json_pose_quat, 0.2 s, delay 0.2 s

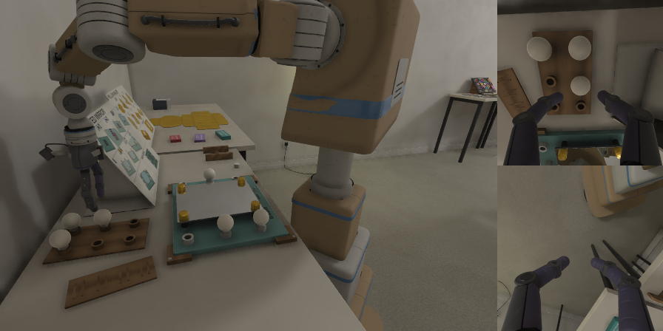R 241 -379 172, 0 0 -100, 33 95 0, 31, tips 0 -24 146, 0 24 147. L 429 490 98, 0 0 -100, 77 -64 0, 51, tips 0 34 146, 0 -33 147. Base. Camera -188 734 425, 52 -76 -39, -82 -57 1
{"right": {"position": [0.241, -0.379, 0.172], "rotation": [0.002, 0.165, 0.986, -0.002], "gripper": 0.031, "thumb": [0.000, -0.024, 0.146], "index": [0.000, 0.024, 0.147]}, "left": {"position": [0.429, 0.490, 0.098], "rotation": [0.001, 0.905, 0.426, 0.001], "gripper": 0.051, "thumb": [0.000, 0.034, 0.146], "index": [0.000, -0.033, 0.147]}, "base": [0.000, 0.000, 0.000]}

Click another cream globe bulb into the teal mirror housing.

{"left": {"position": [0.429, 0.487, 0.087], "rotation": [0.001, 0.905, 0.425, 0.002]}, "base": [0.000, 0.000, -0.001]}
